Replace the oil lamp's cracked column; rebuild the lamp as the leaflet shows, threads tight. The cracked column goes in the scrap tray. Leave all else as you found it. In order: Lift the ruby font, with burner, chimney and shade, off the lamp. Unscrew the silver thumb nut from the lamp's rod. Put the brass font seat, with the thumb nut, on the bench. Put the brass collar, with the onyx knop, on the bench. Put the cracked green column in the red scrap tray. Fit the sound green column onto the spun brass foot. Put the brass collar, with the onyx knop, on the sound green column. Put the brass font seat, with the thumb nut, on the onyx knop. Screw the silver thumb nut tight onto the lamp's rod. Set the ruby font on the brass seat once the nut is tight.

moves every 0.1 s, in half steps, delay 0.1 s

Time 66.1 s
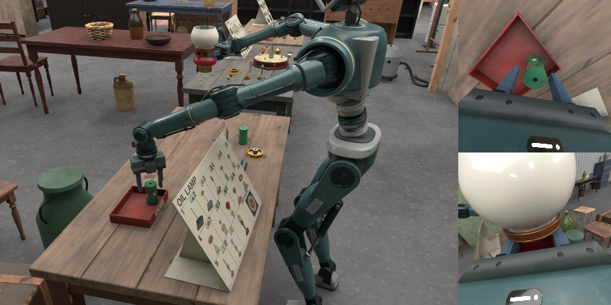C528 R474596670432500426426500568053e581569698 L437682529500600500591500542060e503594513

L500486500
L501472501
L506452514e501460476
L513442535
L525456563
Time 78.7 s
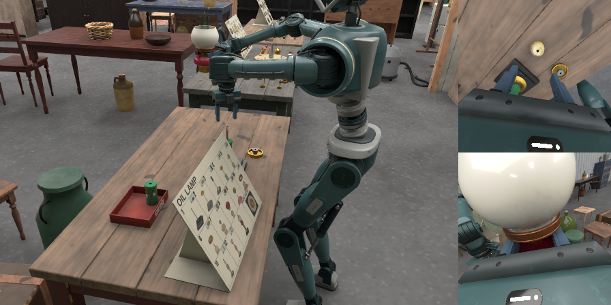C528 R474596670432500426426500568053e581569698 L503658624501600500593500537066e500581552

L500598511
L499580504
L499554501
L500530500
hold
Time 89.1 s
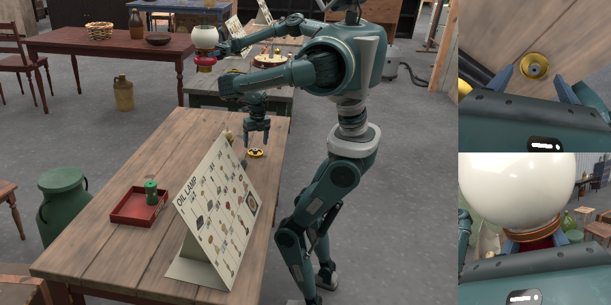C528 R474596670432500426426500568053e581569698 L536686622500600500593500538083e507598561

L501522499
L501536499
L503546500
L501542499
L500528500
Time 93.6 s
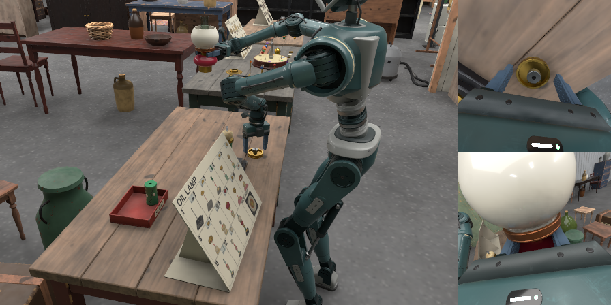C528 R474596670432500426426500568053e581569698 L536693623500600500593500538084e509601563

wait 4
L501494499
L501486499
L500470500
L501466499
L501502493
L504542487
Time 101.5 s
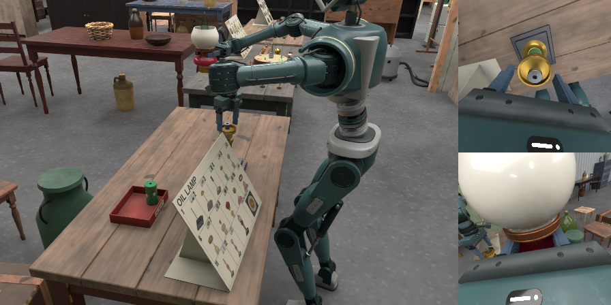C528 R474596670432500426426500568053e581569698 L505647585500600501560500580079e501575512

L500496500500414500500e499494504
L500500500500446500500
hold
hold
L500500500500500500500
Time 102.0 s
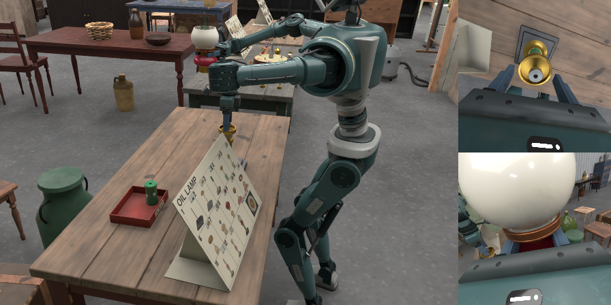C528 R474596670432500426426500568053e581569698 L504646585500600500513500599079e501574512

L501500501500500500460
L501498501500500500460
L501498501500500500460
L500500503501500501460
L501500501501500501463
L501500499500500500500
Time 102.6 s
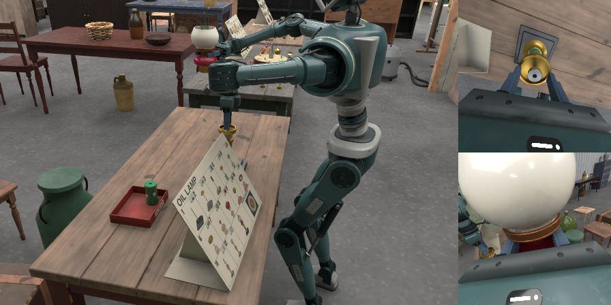C528 R474596670432500426426500568053e581569698 L504646586499600500513500599048e501574512

L501500499500508500500
L500500500500550500500
L500500500500594500500
L500500500499614501500
L501500501499620501492e497490503
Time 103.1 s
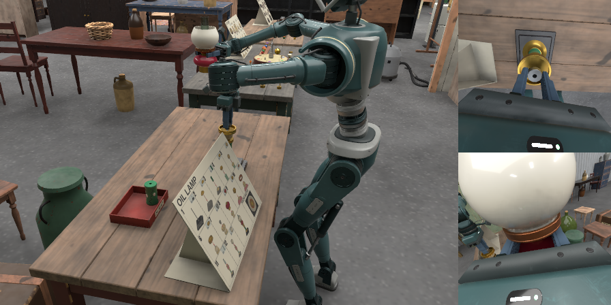C528 R474596670432500426426500568053e581569698 L505646585499600501547500588027e501574512

L501500501497620500500
L501500501497620500500
L501500501499618501500
L501500501500620500500
L503500503500620500500e500490503
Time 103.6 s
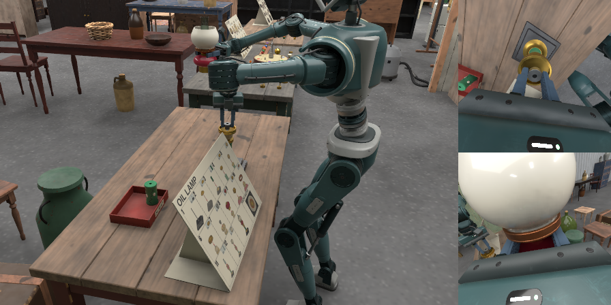C528 R474596670432500426426500568053e581569698 L504646585500600500600500497027e501573512

L503500503500620500500
L503500503499620501500
L504500501499620501500
L504500501500620500500
Re500500500 L504500501499618499500e499490504
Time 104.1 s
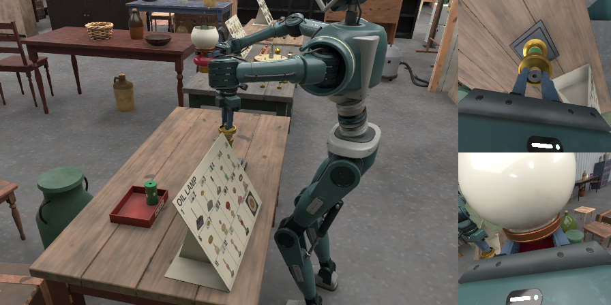C528 R474596670432500426426500568053e581569698 L504646585499600500541501409027e501572513

L504500501497618500500
L506500500497620500500
L506500500497620500500
L504500499497620500500e499492507
L504500499497620500500
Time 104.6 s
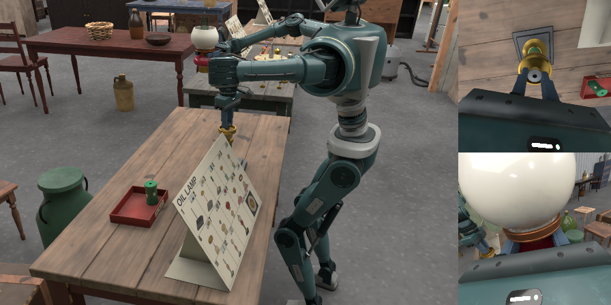C528 R474596670432500426426500568053e581569698 L504646586499600501436500423027e501571513

R501496499 L504500499497612500500
L504500499499570501500
L504500499499526501500
hold
hold
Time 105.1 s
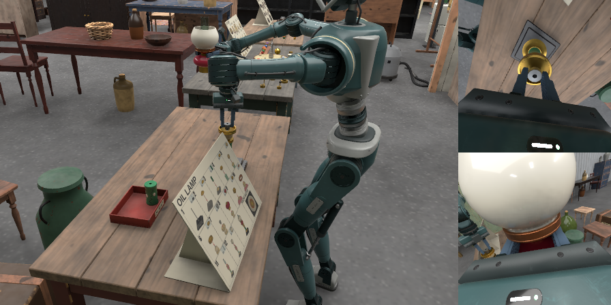C528 R474596670432500426426500568053e581569698 L504646586500600501401500489027e501570513

L503498497499450501510
L503498497500400500509e500500506
L501500499500380500500
L500500500500380500500
L500500500501380501500
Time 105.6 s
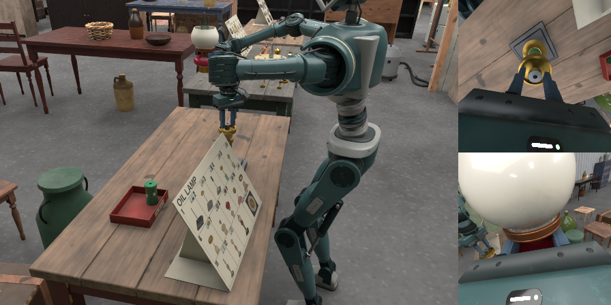C528 R474596670432500426426500568053e581569698 L505646585500600500423500436036e501570513

L500500500503380500500e501502496
L501500499503380500500
L501498499500382500500
L500498500501382499500
L500500500501380499500e500502497
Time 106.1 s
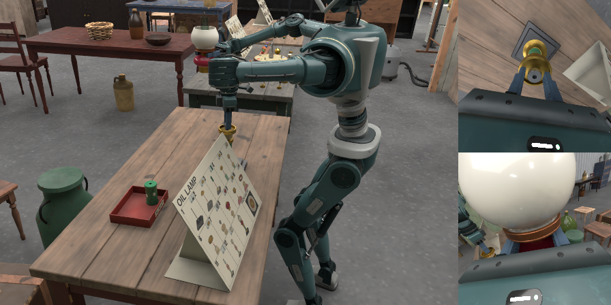C528 R474596670432500426426500568053e581569698 L504646586499600500524500403036e501571513

L501500499501380501500
L503500500501382501500
L501500499503380500500e501504499
L500500500501380499500
L500498500501380499500
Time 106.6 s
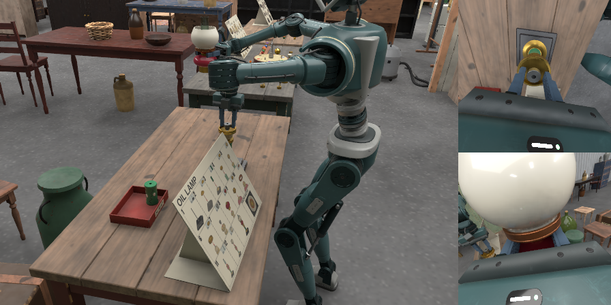C528 R474596670432500426426500568053e581569698 L505646585499600500598501480036e501573512

L500500500500382500500
L500500500501380501500e500504500
L501500499501380501500
L501498499501380499500
L501500499501380499500e500502503
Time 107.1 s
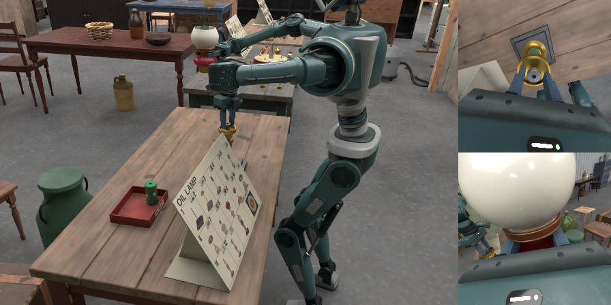C528 R474596670432500426426500568053e581569698 L504646586499600500561500579036e501574512

L500500500500382500500
L500498500501382501500
L501500499501380501500
L501500499501380499500e500502500
L500500500501382499500
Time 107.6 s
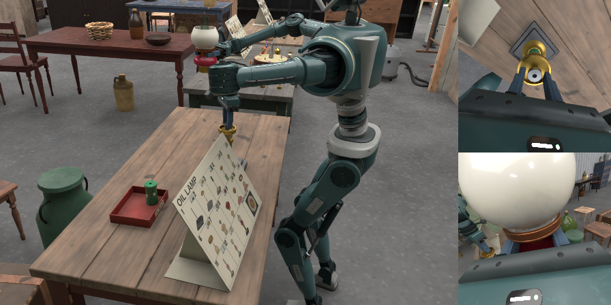C528 R474596670432500426426500568053e581569698 L505646586499600500455499589036e501576512

L500498500500390500500
L501498499500430500500
hold
hold
L500500500500500500500
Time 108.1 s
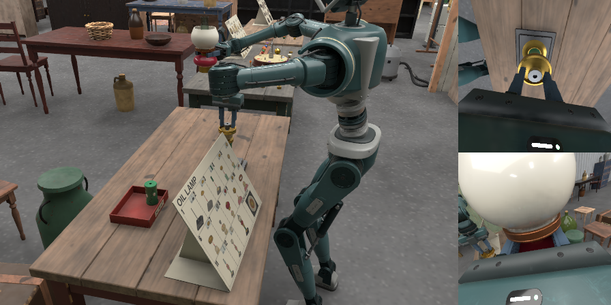C528 R474596670432500426426500568053e581569698 L504646585500600500406500534036e501577512

hold
L501500501500508500484
L501500501500550500500
L500500500500594500500e500494500
L500500500500614500500
L500500500499620501500
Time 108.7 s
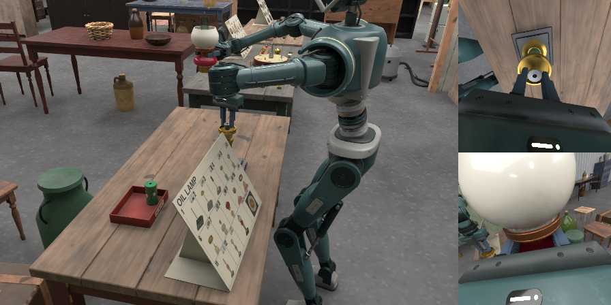C528 R474596670432500426426500568053e581569698 L504646586500600500424500565027e501576512

L499500501499620501492e499494504
L499500501499620501500
L499500501499620501500
L499500501499620501500e499492501
L499500501499620501500
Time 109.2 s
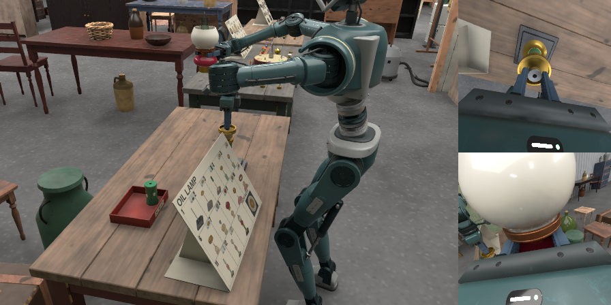C528 R474596670432500426426500568053e581569698 L505646585500600500525500597027e501575512

L500500503499620501500
L499500504499620501500e497492506
L499500504499620501500
L499500504499620501500
L501500504500620500500e497494503
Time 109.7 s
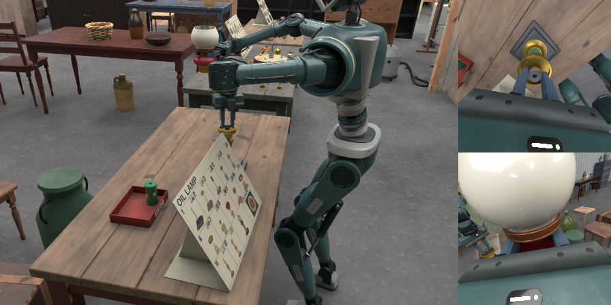C528 R474596670432500426426500568053e581569698 L504646585500600500598500519027e501573512

L501500504500620500500
L501500504500620500500
L501500504500620500500e500492503
L501500504500620500500
L503500503500620500500
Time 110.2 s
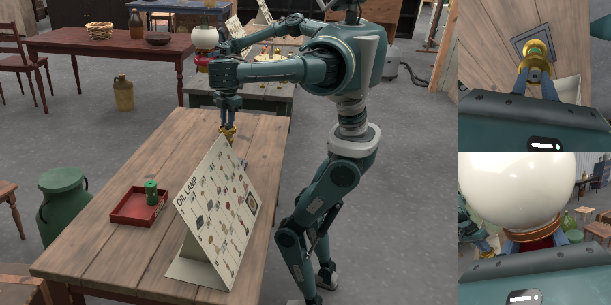C528 R474596670432500426426500568053e581569698 L504646585500600500560500420027e501572513

L503500503500618500500
L503500503499620501500e499492507
L503500503499620501500
L503500503497620500500
L501500501497620500500
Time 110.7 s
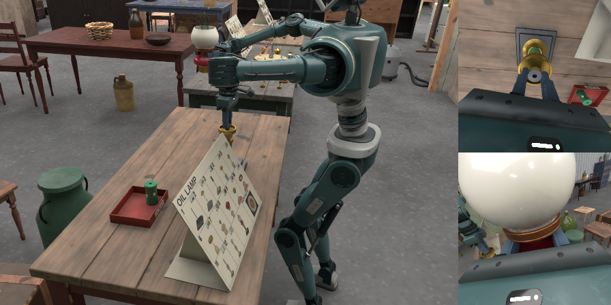C528 R474596670432500426426500568053e581569698 L504646586499600501455500411027e501570513

L501500501499618501500e499492507
L501500501499612501500
L501500501499570501500
L501500501499526501500
hold
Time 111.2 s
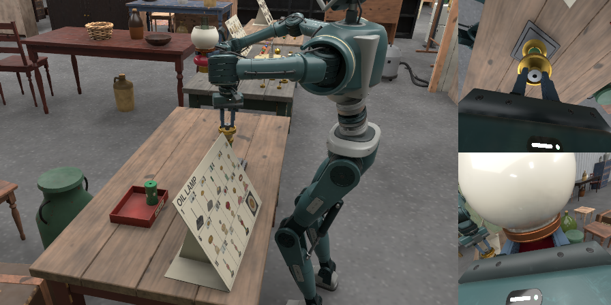C528 R474596670432500426426500568053e581569698 L504646586500600500401500486027e501569514

hold
L500500500500500500500
hold
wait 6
L500500500500492500510
L500500500501452501509
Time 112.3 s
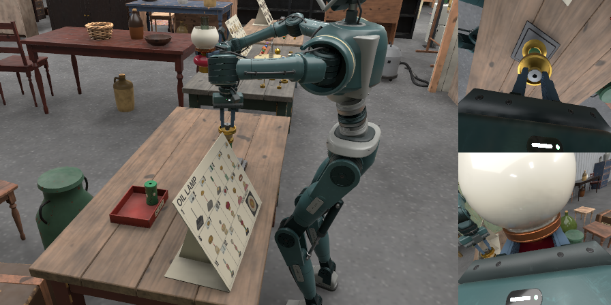C528 R474596670432500426426500568053e581568698 L504646586500600500401500488027e501569514

L500500500501408501500
L503500500500388500500
L503500500500384500500e499504501
L501500499503382500500
Re499498499 L501500499503380500500e500500497
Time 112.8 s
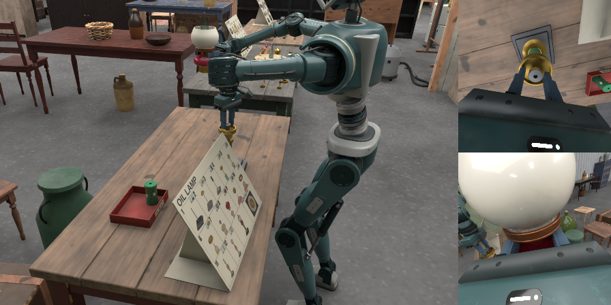C528 R474596670432500426426500568053e581568698 L504646586499600500447500415036e500571514

L501500499501380499500
L500498500500380500500
L500498500501380501500
L500500500501380501500
L501500499503380500500e500500497
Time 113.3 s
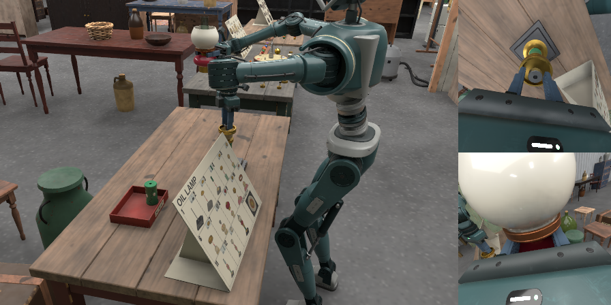C528 R474596670432500426426500568053e581568697 L504646586499600500553501415036e501572513

L501500499503380500500
L500498500501382499500
L500500500501382499500
L501500499500380500500
L501500499500380500500e500504500
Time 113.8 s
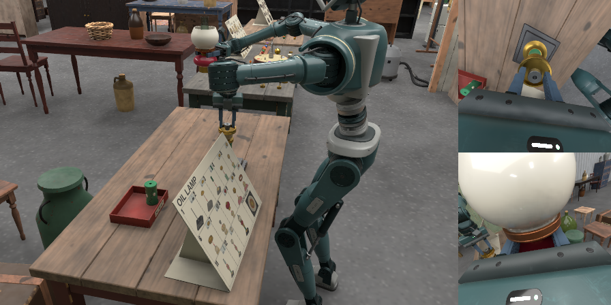C528 R474596670432500426426500568053e581568697 L504647586500600500599500511036e501574513

L501498501501380501500
L501500501501380501500
L501500499503382500500e501504499
L500500497503382500500
L501498499501380499500
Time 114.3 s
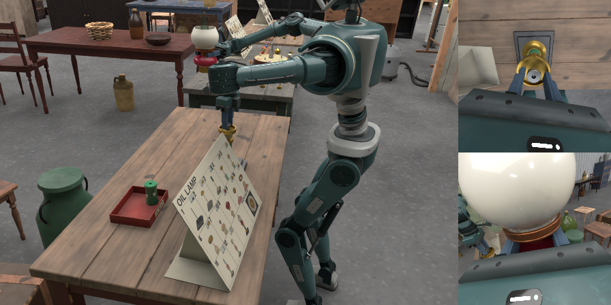C528 R474596670432500426426500568053e581568697 L504646586499600501534500594036e501575512

L500500500500380500500e499502501
L500500500500382500500
L500498500500382500500
L501498499503380500500
L501500499503386500500
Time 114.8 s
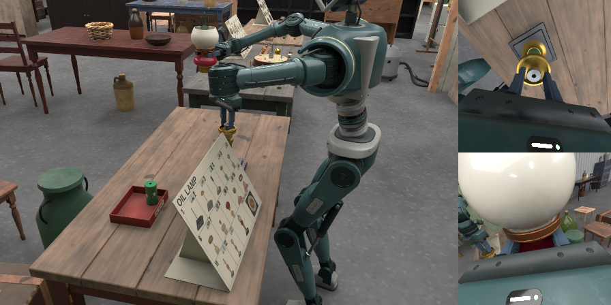C528 R474596670432500426426500568053e581568697 L504646586499600500430500572036e501577512

L501500499500426500500
L500500500500472500500
hold
L501500499500500500500
hold
L501500501500506500484
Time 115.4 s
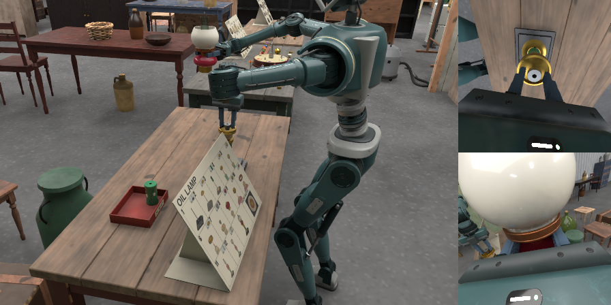C528 R474596670432500426426500568053e581568697 L504646586499600501406499534036e501579511

L500498500500546500500e500492503
L500498500500590500500
L499498499499614501500
L497498500499620501500e497488503
L497498500499620501492
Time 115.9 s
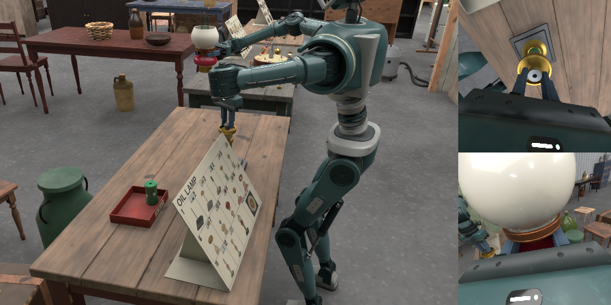C528 R474596670432500426426500568053e581568697 L505646586500600500439500579027e501577512

L497498500499620501500
L497498500499620501500
L497498503499620501500e499492504
L497498503499618501500
L497498503500618503500
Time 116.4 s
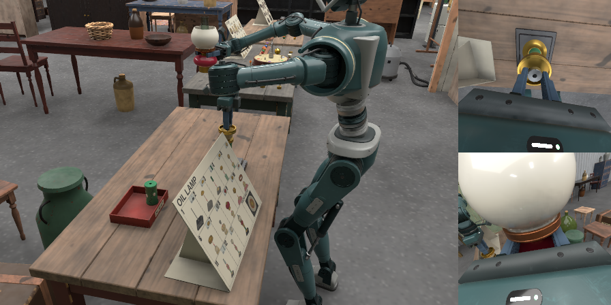C528 R474596670432500426426500568053e581568697 L505647585500600500554500584027e501575512

L497498503500620503500e499492504
L499498504500620503500
L499498504500620503500
L500498506500620500500e497488506
L500498506499620501500
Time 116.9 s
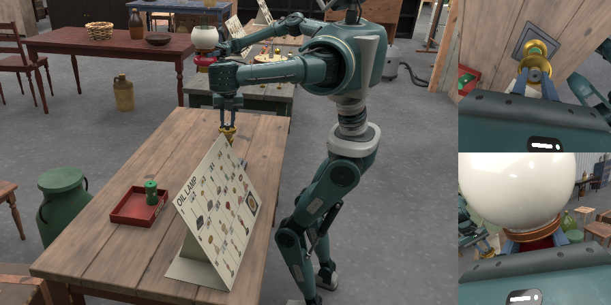C528 R474596670432500426426500568053e581568697 L504647585500600500600500500027e501574512

L500498506501620501500
L501498504500620500500
L501498504500620500500e497494503
L501498504500620500500
L503498503500620500500
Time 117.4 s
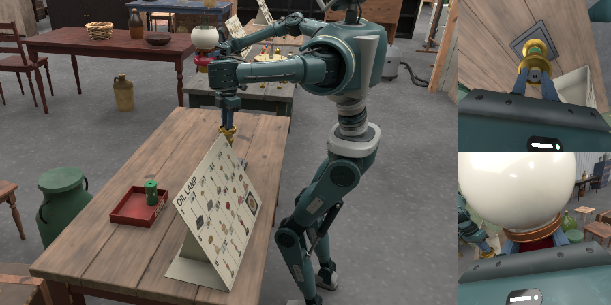C528 R474596670432500426426500568053e581568697 L504647585499600500543500410027e501572513

L503498503500620500500e500490506
L503498503499620499500
L503498503497620500500
L503498500499620501500
L503498500499620501500
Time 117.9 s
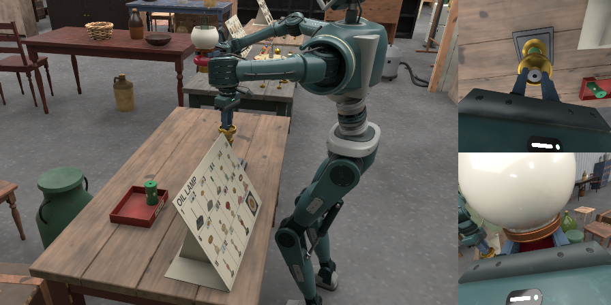C528 R474596670432500426426500568053e581568697 L504647586500600500438500422027e501571513

L503498500499614501500e499490504
Re501502501 L501498499499576501500
L500498500
hold
hold
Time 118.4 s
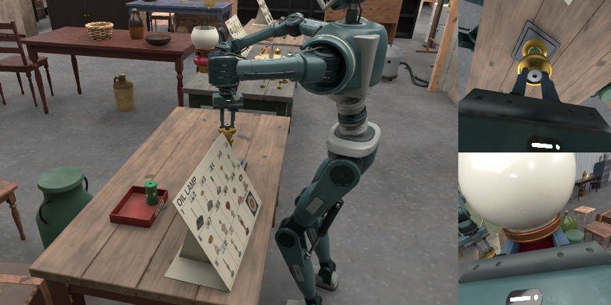C528 R474597670432500426426500568053e581569697 L504647586500600501401500488027e501570513

hold
hold
L500498500499450501510e499492504
L500498500501402501509
L501498499501382501500
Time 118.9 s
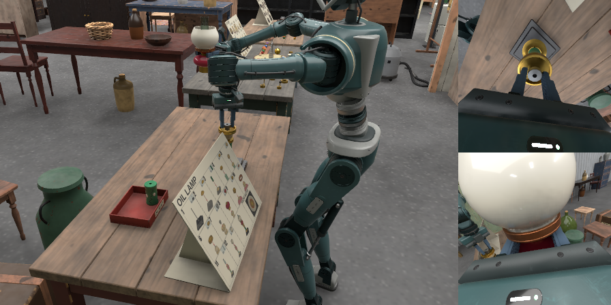C528 R474596670432500426426500568053e581568698 L504646586500600500407500464034e500570514

L503500497500380500500
L501500499500380500500
L500500500501382499500e500504500
L500500500503380500500
L501500499501380501500
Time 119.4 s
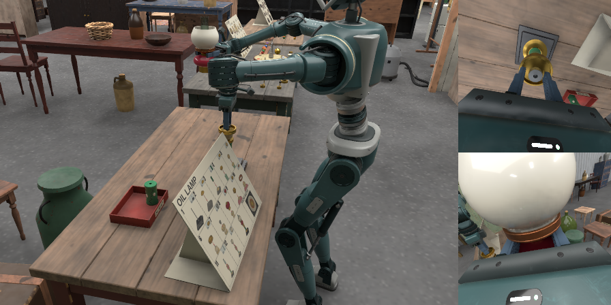C528 R474596670432500426426500568053e581568697 L504646586500600500491500400036e501571513

L501500499501382499500e499504499
L500500500501380499500
L500500500501380501500
L501498499501382501500e500500497
L501500499503382500500
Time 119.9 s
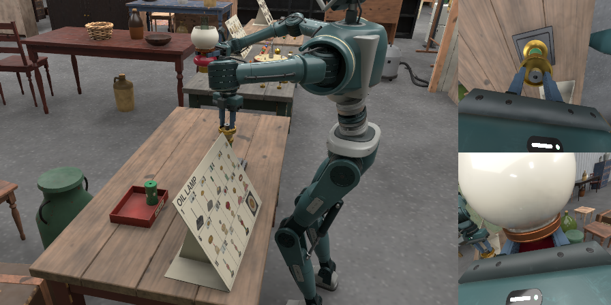C528 R474596670432500426426500568053e581568698 L504647586499600500586501449036e501573513

L500500500501380499500
L500500500501380499500
L501500499500380500500
L501498499501382501500e500500500
L503500500501380501500
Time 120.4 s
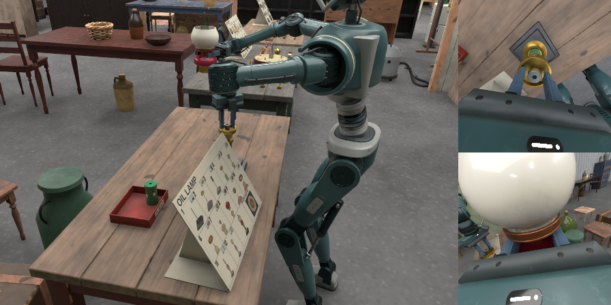C528 R474596670432500426426500568053e581568698 L504647586500600500584500555036e501575512

L500500500501380499500
L500498500501382499500
L501500499500382500500
L501500499501382501500e501504499
L500500500501380501500
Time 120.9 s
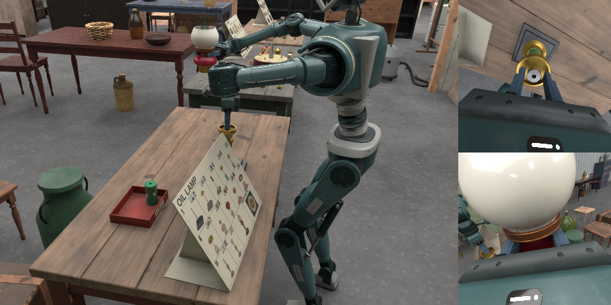C528 R474596670432500426426500568053e581569698 L504647586500600500488500599036e501577512

L500498500503380500500
L501500499501380499500e500504503
L501500499501388499500
L501498501500430500500
L501500499500476500500
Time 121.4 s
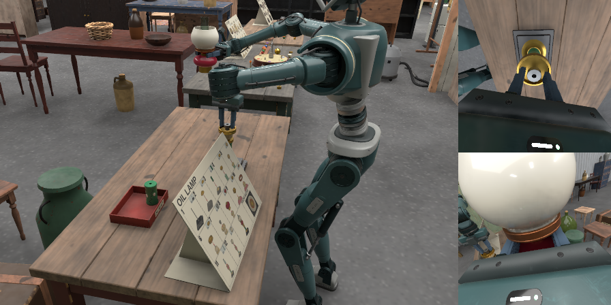C528 R474596670432500426426500568053e581568698 L504647586500600500407499536036e501578512

L500500500
hold
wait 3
L501498501
hold
hold
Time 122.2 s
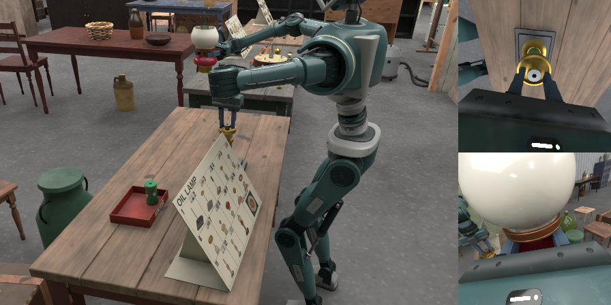C528 R474596670432500426426500568053e581568698 L504647586500600500406499535036e501578512

hold
L501500499500548500484
L501500499499598501500
L501500499499618501500e499490501
L499498501499620501500
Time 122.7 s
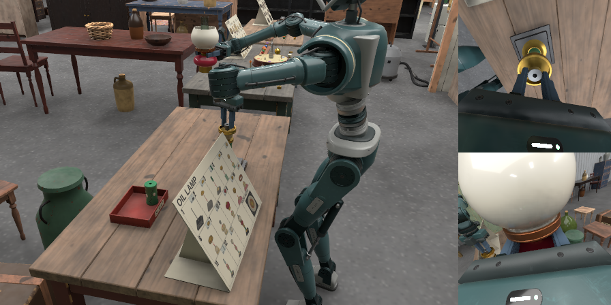C528 R474596670432500426426500568053e581568698 L505647586499600500440499580027e501577512

L499498501500620500500
L497498503500620500492
L497498503499620501500e497486506
L497498503500620503500
L496498504500618503500
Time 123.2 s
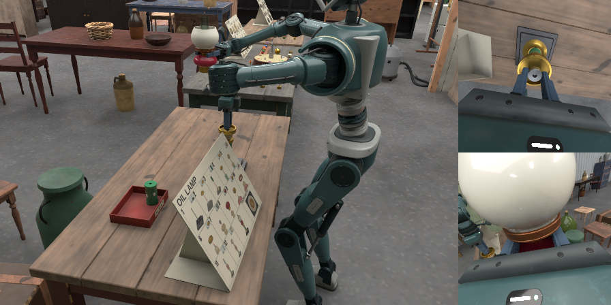C528 R474596669432500426426500568053e581569698 L505647585500600500536500593026e501576512

L497498506499618501500
L497498506500620503500e499492504
L499498507501620501500
L499498507501620501500
L499498507501620501500e499492504
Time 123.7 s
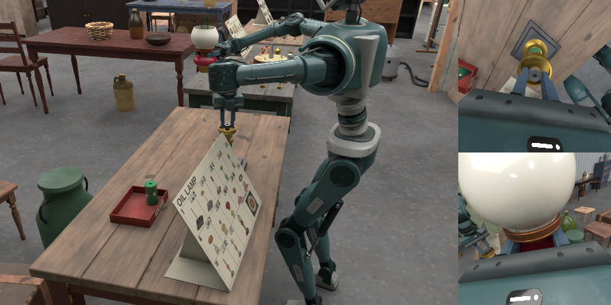C528 R474596670432500426426500568053e581568698 L504647585500600500600500509026e501574512

L502498507501620501500
L502498507500620500500
L502498507500620500500
L503498506500620500500e497490506
L503498506500620500500
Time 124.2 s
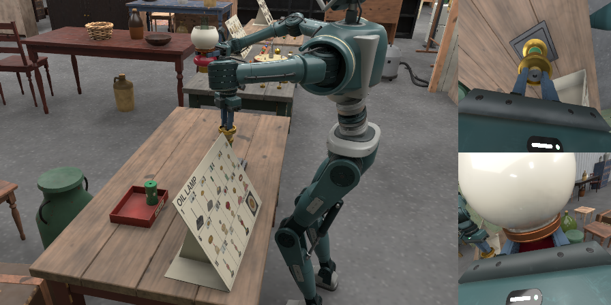C528 R474596670432500426426500568053e581568698 L504647585499600500551500414026e501573513

L503498506500620500500
L504498504499620499500
L504498504497620500500e499492507
L504498504499620501500
L504498501499620501500
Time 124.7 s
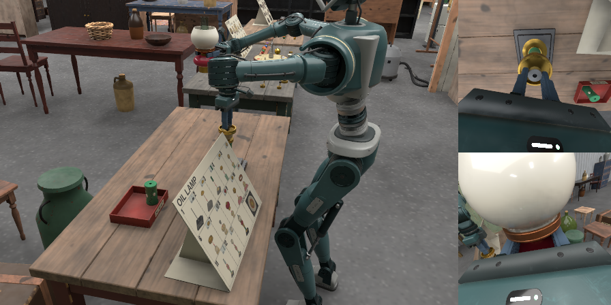C528 R474596670432500426426500568053e581569698 L504647586500600501445500416026e501571513

L504498501499620501500e499490507
L503498500499612501500
L503498500499570501500
L501498501499524501500
L501498501499504501500
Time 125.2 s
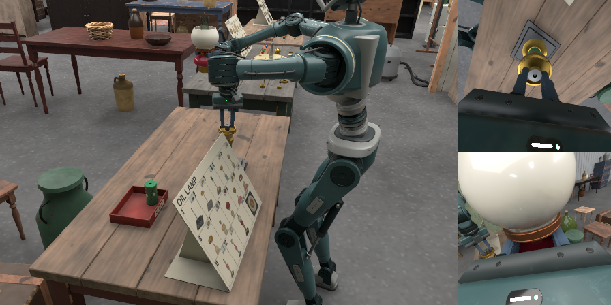C528 R474596670432500426426500568053e581568698 L504647586500600501401500488026e501570514

hold
L500498500499492501510
L500498500501450501500
L501500499501406501500
L501500499500384500500e500502497
